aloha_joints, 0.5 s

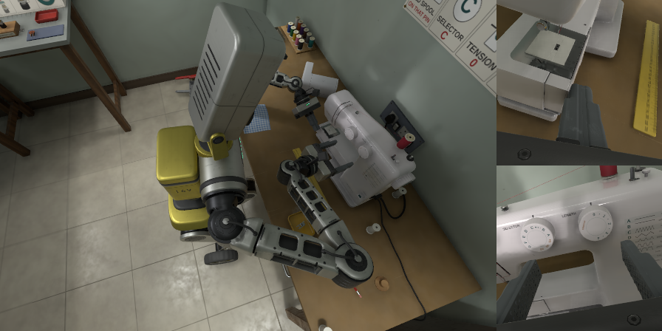R joints 91 30 -103 138 2 -91 -81, 442 -22 242, 95 27 -17, 28 -96 0, 81. L joints 28 64 -41 100 -60 44 -66, 470 206 71, 36 -81 -47, -91 -41 0, 0. Torso joints 320. Base. Camera 74 -360 923, 8 45 -89, 99 -15 1
[0.491, 1.114, -0.712, 1.747, -1.052, 0.772, -1.154, 0.00, 1.595, 0.522, -1.793, 2.413, 0.034, -1.593, -1.410, 0.74, 0.320, 0.000, 0.000, 0.000]

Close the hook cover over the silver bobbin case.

[0.453, 1.156, -0.686, 1.771, -1.014, 0.769, -1.181, 0.14, 1.596, 0.522, -1.791, 2.414, 0.039, -1.593, -1.411, 0.74, 0.320, 0.000, 0.000, 0.000]
